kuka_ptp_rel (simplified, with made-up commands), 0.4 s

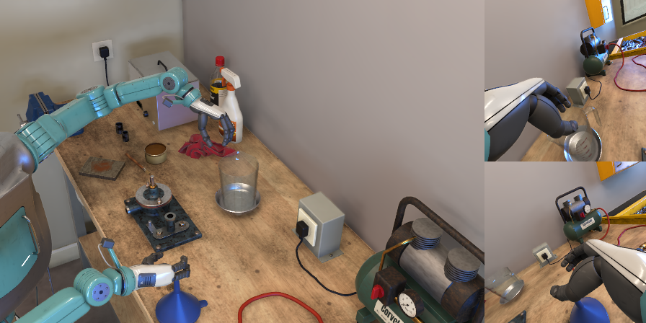R joints 78 18 -77 91 -126 28 -84, 535 141 207, -16 90 -40, 99 16 -2, 44, tips 15 18 124, 21 76 125, 4 77 125. L joints -38 76 68 95 92 -61 12, 442 571 253, 31 -27 -91, -93 -28 -24, 29, tips 15 -25 124, 22 -69 125, 4 -69 125. Torso joints 334. Camera 1099 -719 1269, -33 73 -60, 91 42 2

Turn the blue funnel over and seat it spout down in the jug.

R: PTP_REL {A1 -4.40, A2 -1.32, A3 -4.55, A4 -7.31, A5 6.17, A6 -17.85, A7 -5.26}
R: GRIP(44.1)
L: PTP_REL {A1 1.80, A2 3.95, A3 0.01, A4 -2.28, A5 8.87, A6 -6.99, A7 9.03}
L: GRIP(29.6)
